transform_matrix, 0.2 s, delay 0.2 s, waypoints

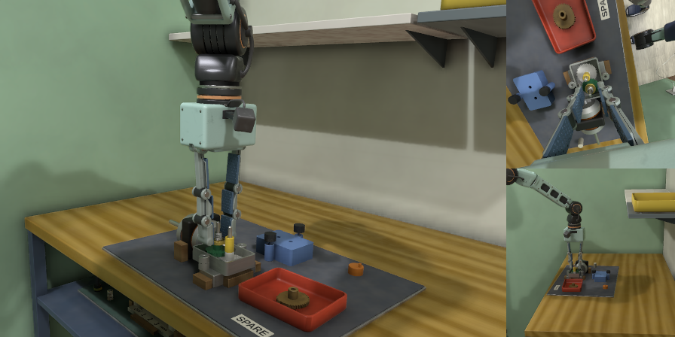R 500 178 76, 0 -1 -100, -100 2 0, 29. Base. Camera 95 -313 288, 68 71 -19, 72 -69 3
matrix: -0.018 -1.000 0.000 0.500 -1.000 0.018 -0.006 0.178 0.006 0.000 -1.000 0.076; gripper: 0.029
base: 0.000 0.000 0.000

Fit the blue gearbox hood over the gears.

matrix: -0.014 -1.000 0.000 0.510 -1.000 0.014 -0.006 0.174 0.006 -0.001 -1.000 0.118
